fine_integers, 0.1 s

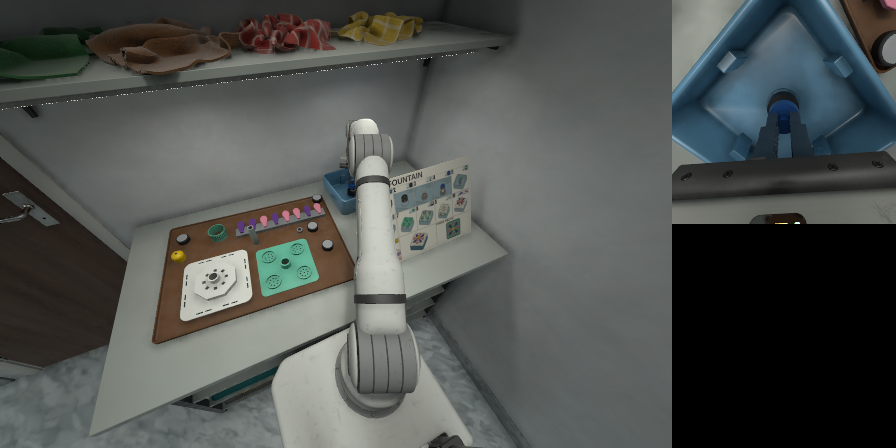R 711 -286 86, -3 2 -100, 57 82 0, 12. Base. Camera -4 117 706, 61 -28 -74, -41 -91 0
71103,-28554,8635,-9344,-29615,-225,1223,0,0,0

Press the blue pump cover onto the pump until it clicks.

71004,-28615,7501,-9309,-29504,-307,0,-9,0,0
